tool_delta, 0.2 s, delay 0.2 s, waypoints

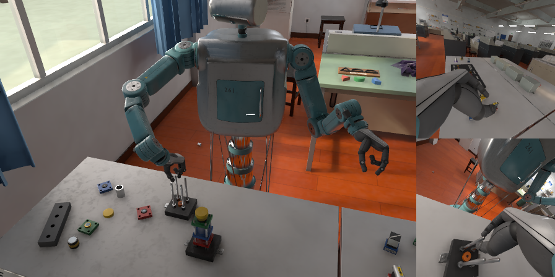R -154 821 983, 0 100 0, 74 0 67, 6, tips 15 32 125, 15 62 126, 6 43 73. L 491 672 815, -32 62 -72, -91 0 41, 11, tips 15 -28 124, 15 -66 125, 6 -44 74. Base. Camera 1770, -2 55 84, 100 4 0

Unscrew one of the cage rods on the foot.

R500500498500500605501t500500500i500501500m500500501 L500500498500500500501t500500500i500500500m500500500 B500500500
